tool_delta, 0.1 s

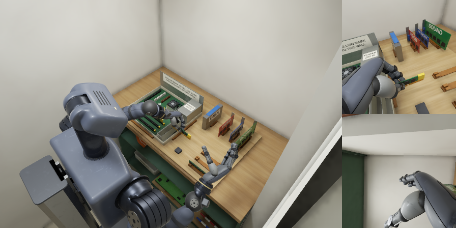R 170 747 540, -5 -68 73, 99 5 12, 96, tips 15 -12 123, 21 106 124, 4 106 125, -13 107 122, -28 104 102. L 35 976 825, 33 89 -31, -70 1 -72, 0, tips 16 -41 124, 23 -55 125, 6 -55 125, -10 -42 56, -22 -42 51. Base. Camera 1088, -1 72 69, 100 2 0

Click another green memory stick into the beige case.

R500500500i500500500r500500500 L453506476501500501500t509448459i495528483m497528481r500500500l500500500 B500500500
